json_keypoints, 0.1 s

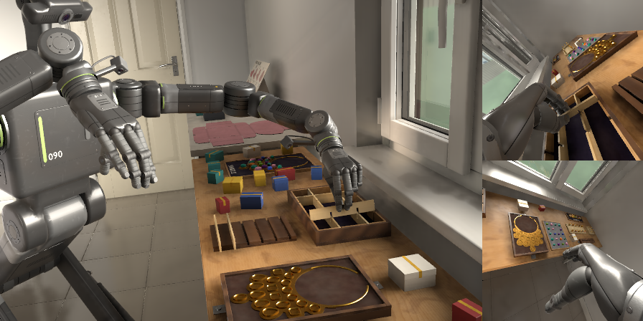R 486 -130 257, 0 0 -100, 100 0 0, 96, tips 15 -12 123, 21 106 124, 4 106 125, -13 107 122, -28 104 102. L 650 332 58, 24 -19 -95, -69 66 -31, 0, tips 14 -39 124, 24 -52 126, 6 -53 125, -10 -43 56, -22 -42 51. Base. Camera 1087 -566 466, -60 75 -28, 79 61 -8
{"right": {"points": [486.9, -130.1, 377.4, 428.3, -130.4, 257.6, 544.3, -130.4, 257.1], "thumb": [14.9, -12.0, 123.1], "index": [21.1, 105.6, 124.2], "middle": [3.9, 106.3, 125.3], "ring": [-12.5, 106.7, 121.6], "little": [-28.2, 104.3, 102.2]}, "left": {"points": [620.5, 355.8, 171.7, 642.8, 338.9, 54.6, 656.5, 325.8, 60.8], "thumb": [14.5, -39.0, 123.9], "index": [24.2, -52.1, 125.7], "middle": [5.5, -52.8, 125.1], "ring": [-10.1, -42.9, 55.5], "little": [-22.1, -42.4, 50.6]}, "base": [0.0, 0.0, 0.000]}

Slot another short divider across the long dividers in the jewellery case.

{"right": {"points": [486.8, -130.1, 377.5, 428.2, -130.4, 257.8, 544.2, -130.4, 257.2]}, "left": {"points": [622.0, 353.1, 171.2, 643.3, 335.7, 53.9, 657.7, 322.5, 60.3], "thumb": [16.9, -60.2, 115.0], "index": [20.5, -39.8, 120.9], "middle": [5.5, -43.4, 119.9], "ring": [-10.5, -42.3, 55.9], "little": [-21.7, -42.4, 50.5]}, "base": [0.0, 0.1, 0.000]}
